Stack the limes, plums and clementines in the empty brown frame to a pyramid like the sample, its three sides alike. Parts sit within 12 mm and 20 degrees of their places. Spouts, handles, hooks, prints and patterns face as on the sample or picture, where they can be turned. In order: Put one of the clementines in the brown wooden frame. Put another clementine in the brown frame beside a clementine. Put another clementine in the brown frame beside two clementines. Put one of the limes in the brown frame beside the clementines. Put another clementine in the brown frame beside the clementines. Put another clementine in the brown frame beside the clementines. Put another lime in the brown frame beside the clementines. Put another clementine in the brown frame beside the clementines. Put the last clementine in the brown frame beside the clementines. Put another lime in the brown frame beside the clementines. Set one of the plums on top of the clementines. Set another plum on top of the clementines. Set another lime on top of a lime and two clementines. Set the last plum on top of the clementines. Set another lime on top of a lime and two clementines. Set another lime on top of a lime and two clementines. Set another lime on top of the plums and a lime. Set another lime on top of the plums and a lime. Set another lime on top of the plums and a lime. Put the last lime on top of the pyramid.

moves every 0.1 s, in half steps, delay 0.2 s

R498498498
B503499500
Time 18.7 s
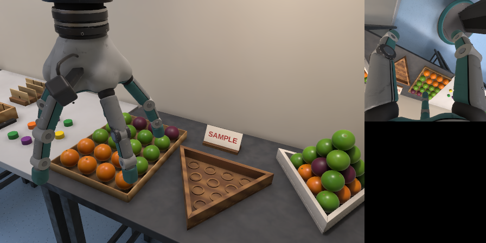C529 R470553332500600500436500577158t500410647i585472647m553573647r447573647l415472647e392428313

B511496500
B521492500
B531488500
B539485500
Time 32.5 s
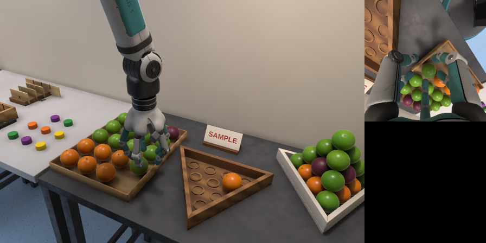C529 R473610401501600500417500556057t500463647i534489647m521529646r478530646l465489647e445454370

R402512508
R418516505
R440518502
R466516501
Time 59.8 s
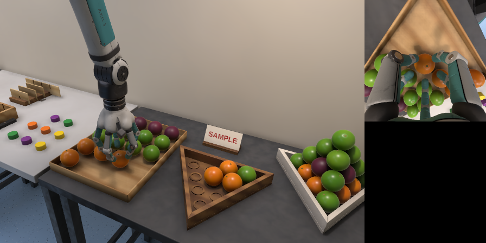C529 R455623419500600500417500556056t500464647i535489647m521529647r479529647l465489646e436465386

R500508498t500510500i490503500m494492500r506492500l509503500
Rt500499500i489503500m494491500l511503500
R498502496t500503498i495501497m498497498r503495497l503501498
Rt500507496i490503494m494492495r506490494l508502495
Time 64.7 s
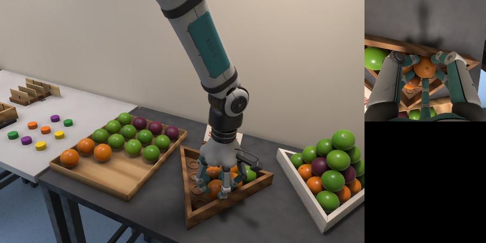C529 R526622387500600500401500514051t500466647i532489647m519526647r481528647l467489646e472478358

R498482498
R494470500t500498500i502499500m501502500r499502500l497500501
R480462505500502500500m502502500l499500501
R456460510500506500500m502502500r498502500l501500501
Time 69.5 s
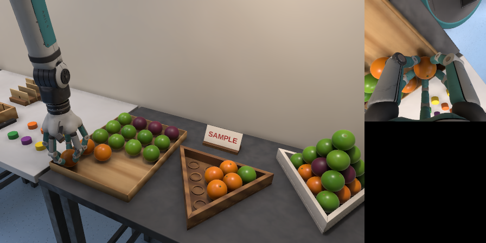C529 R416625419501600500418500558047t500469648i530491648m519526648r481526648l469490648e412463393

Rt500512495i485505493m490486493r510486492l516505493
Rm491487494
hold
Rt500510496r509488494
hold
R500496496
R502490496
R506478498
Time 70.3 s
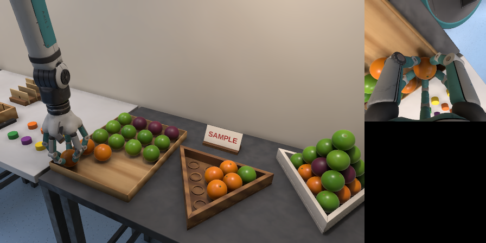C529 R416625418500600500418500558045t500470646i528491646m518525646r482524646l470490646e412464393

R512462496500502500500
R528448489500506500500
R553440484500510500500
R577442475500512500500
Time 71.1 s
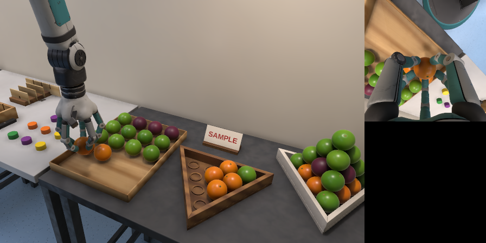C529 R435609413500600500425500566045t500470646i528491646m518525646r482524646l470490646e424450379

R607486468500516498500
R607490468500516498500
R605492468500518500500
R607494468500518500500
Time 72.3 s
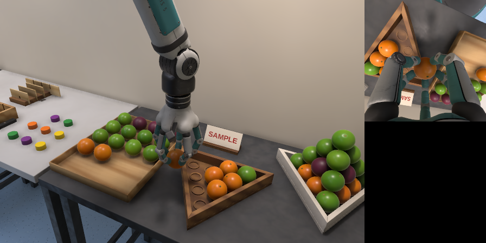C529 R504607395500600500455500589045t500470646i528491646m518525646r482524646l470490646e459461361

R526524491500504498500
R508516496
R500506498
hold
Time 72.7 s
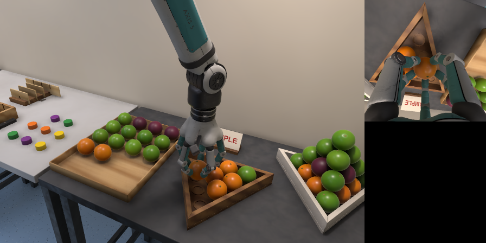C529 R514613393500600500461500592045t500470646i528491646m518525646r482524646l470490646e464467361

hold
hold
R498516498
R498534500
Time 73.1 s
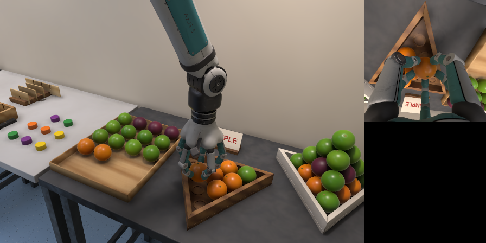C529 R514614393500600500460500592045t500470646i528491646m518525646r482524646l470490646e464468361

R498536500
R498528498t500508497i490504496m493491496r507491496l511503496
R500518496t500503499i496501499m497497499r502497499l504501499
R500510496t500499500i501500500m501500500r500501500l499500500
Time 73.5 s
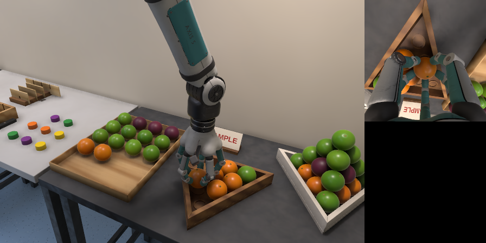C529 R514621393500600500460500592045t500470646i528491646m518525646r482524646l470490646e466473362

Rm501500500
Rt500499500m501500500r500500499
Ri501500500m500501500r500500499l500500499
Rt500498500i503499500m501502500r498502500l498499500
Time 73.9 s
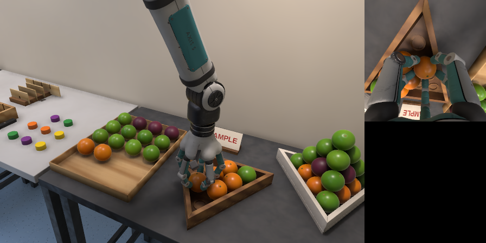C529 R514622393500600500460500592048t500468647i530490646m519526647r481526647l469490646e467474362

Rm501501500l498499500
Rt500498500m501501500
R498492498
R498478498
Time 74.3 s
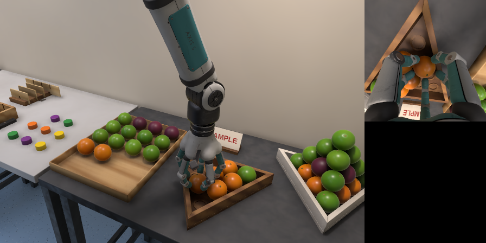C529 R514622393500600500460500592052t500466647i533490647m520527647r480527646l467489646e467474362

R490462508500496500500t500498500i502499500m501502500r499502500l498499500
R475446525500488500500
R452448544500480500500
R434460562500472500500
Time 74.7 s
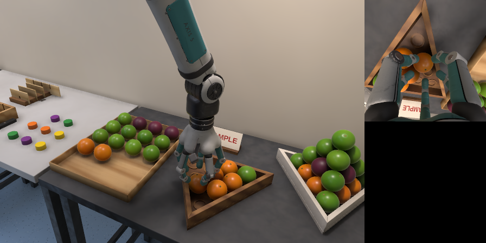C529 R511615395500600500457500590055t500464647i534489647m521529647r479529647l466489646e463468363

R423478573500466500500
R419490577500464500500
R419500577500464500500
R421506575500464500500
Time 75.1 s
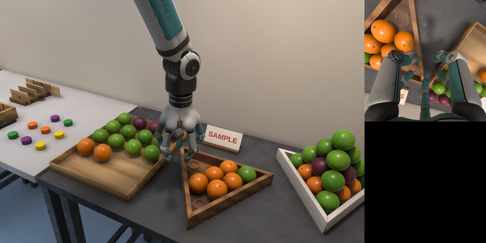C529 R496610410501600500437500578057t500464647i535489647m521529647r479529647l465488646e453463370

R428514567500468502500
R442520554500476502500
R461522535502484500500
R481520515502490500500
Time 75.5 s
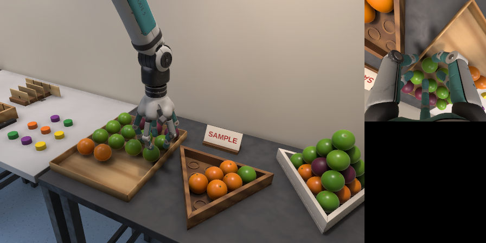C529 R480613425500600499421501561057t500464647i535489647m521529647r479529647l465488646e445466380

R494514502
hold
hold
hold
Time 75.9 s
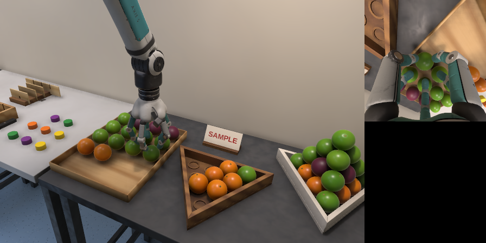C529 R478616427500600500418500558057t500464647i535489647m521529647r479529647l465488646e445468382

hold
R502516500
R502532500
R502536498
R500528498t500502500i498501500m499498500r501499500l501500500
R498520498t500505500i495502500m497495500r503496500l504502500
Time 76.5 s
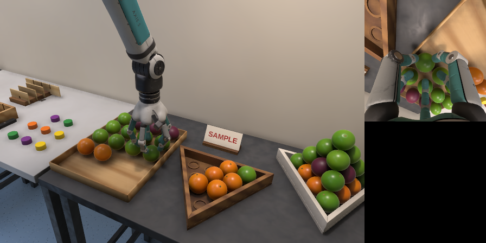C529 R478621428500600500418500558057t500464647i535489647m521529647r479529647l465488646e446473384

R500512498t500508500i492503500m495493500r505493500l507503500
R500506498t500510500i490503500m494492500r506491500l510503500
Rt500499500i501499500m500500499l511503500
Rt500504498i495501498m497495498r503496498l503501499
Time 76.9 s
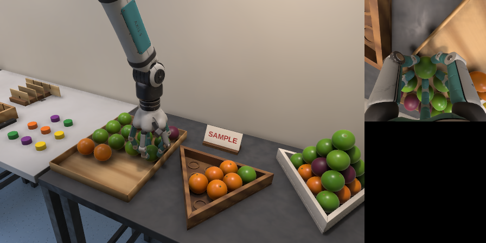C529 R478625428500600500418500558048t500468647i531491647m519526647r481526647l469490647e447475384

Rt500509496i489503495m493490495r506492495l507503496
Rt500513495i482505493m489486493r508488493l512505493
Rt500513495i482505493m489486493r509487493l513505494
Ri483505493m490486493l513504494
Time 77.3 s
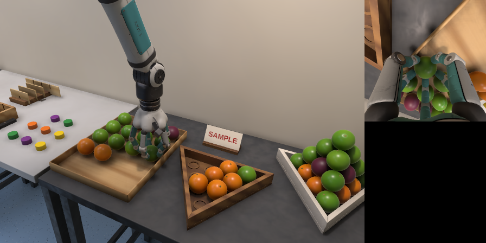C529 R478625428500600500418500558046t500469647i530491647m518525647r482524647l471491647e447475385

Rm491487493
Rr510488493
hold
hold
R500494496
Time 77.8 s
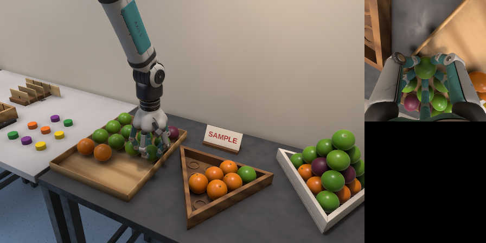C529 R478625428500600500418500558044t500469647i530491647m517524646r482524647l472490646e447475385

R500484496
R504466494m492487494l512505494
R508450488500498500500
R519432469500492500500
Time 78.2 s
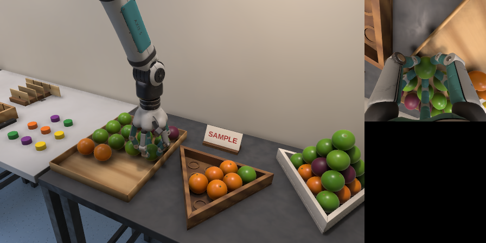C529 R479622428500600500418500558044t500469647i530491647m517524646r482524647l472490646e446473383

R530426453500486500500
R546438434500482500500
R557458420500480500500
R563478412500478502500
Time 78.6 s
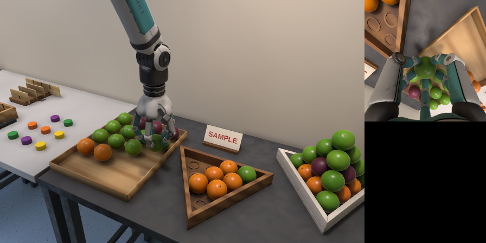C529 R485608419501600500413500550044t500469647i530491647m518524647r482524647l472491646e447461375

R563492410500476500500
R563502410500476500500
R563506410498476500500
R563512412498476500500
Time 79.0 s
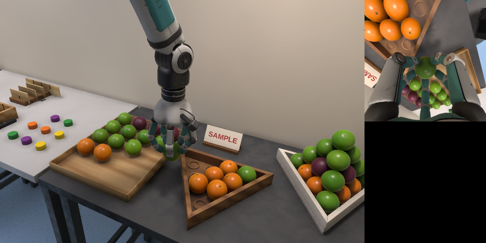C529 R499606400500600501406500535044t500470647i530491647m518524647r482524647l472491646e455458364

R561516414500476498500
R549522428500480498500
R538524447500486498500
R521522469500492500500
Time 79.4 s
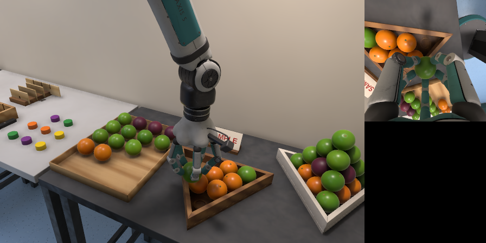C529 R511610383500600500402500518044t500470647i530491647m518524647r482524647l472491646e463461355

R507518486500496500500
R502508496
hold
hold
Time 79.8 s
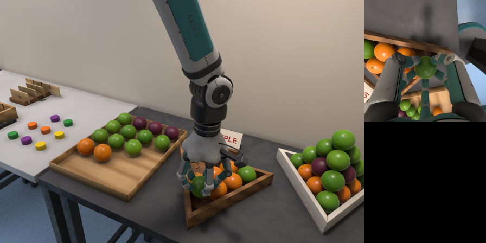C529 R515614379500600500401500514044t500470647i530491647m518524647r482524647l472491646e466465354

Ri483504493m493486494r510488493
hold
R498498498
hold
hold
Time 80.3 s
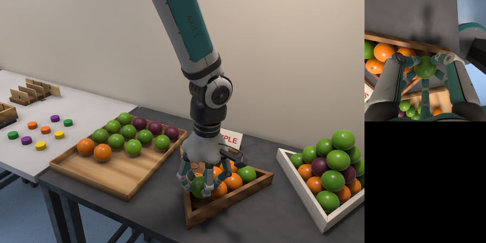C529 R515614379500600500401500514044t500469647i530490647m519524647r483524646l472491646e466465354

hold
R498516498
R498532498
R500536498
R500528500t500509496i487504494m493490495r507491495l509503496
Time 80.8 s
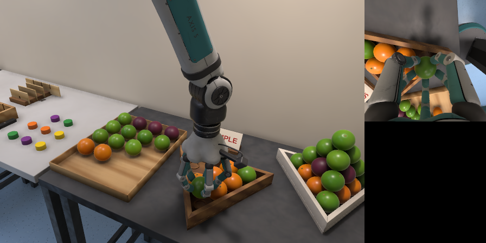C529 R514616379500600500401500514044t500469647i530490647m519524647r483525646l472491646e468467354

R498518498t500503499i495501499m498497499r502497499l503501499
R498510498t500499500i501500500m501500500r500501500l499500500
Rm501500500
Rm500501500r500501500l499500500
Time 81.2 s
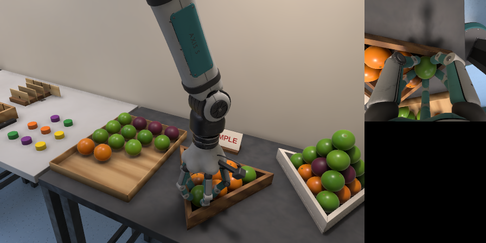C529 R515622379500600500401500514046t500468647i531490647m519525647r483525647l471490646e469471355

Rt500499500i500500499m500501500r499501500l499500500
Rt500497500i503499500m502502500r498502500l497499500
Ri503499500m502502500l496499500
Ri502499500l495500500
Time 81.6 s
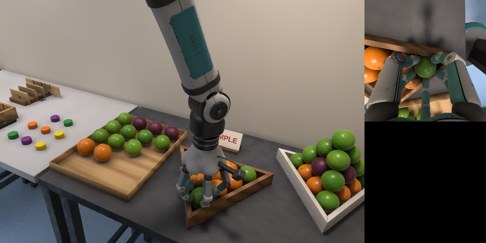C529 R515622379500600500401500515049t500467647i532490647m520526647r482526647l471490646e469471355

hold
Rl496500501
R498492498l496501501
R498480498
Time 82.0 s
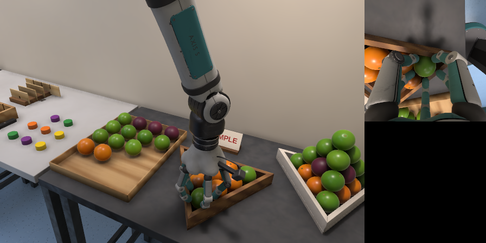C529 R515622379500600500401500515053t500465647i534489647m521527647r481528647l468489645e469471355

R492466504500502500500t500499500i501500500m501502500r498502500l495500501
R478458513500506500500l499499501
R455460526500510500500
R429470541500516500500
